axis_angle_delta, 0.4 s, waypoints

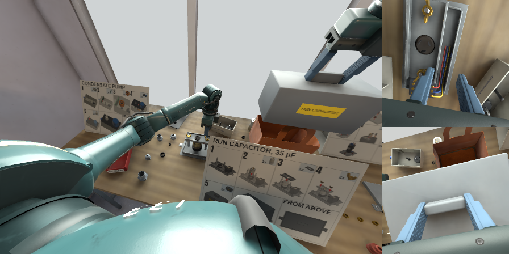R 511 -169 1293, 30 4 -95, 12 -99 0, 59. L 555 112 956, 0 0 -100, 100 7 0, 38. Base. Head 21 44. Camera 106 29 1419, 67 26 -69, 36 -93 0

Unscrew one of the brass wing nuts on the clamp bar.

right position: 0.0 0.0 0.1; gripper: 5.0
left position: -2.6 0.4 0.0; rotation: 0.00 -0.07 -1.00 3.3
base: 0.0 0.0 0.0
